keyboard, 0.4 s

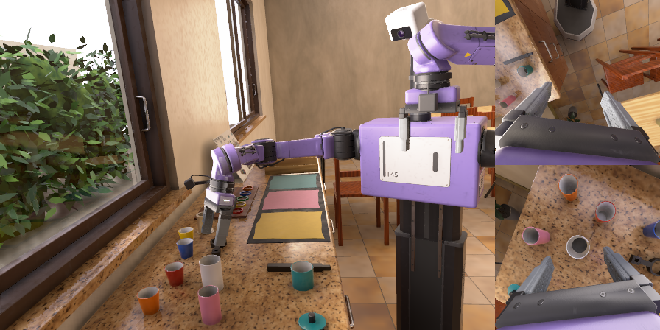R -135 388 872, -28 95 -16, -45 2 89, 94. L 382 168 730, 0 100 0, 78 0 -63, 94. Base. Camera 543, -2 23 97, 99 10 0

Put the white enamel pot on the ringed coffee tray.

R> a11 f16 s8 q7 j1
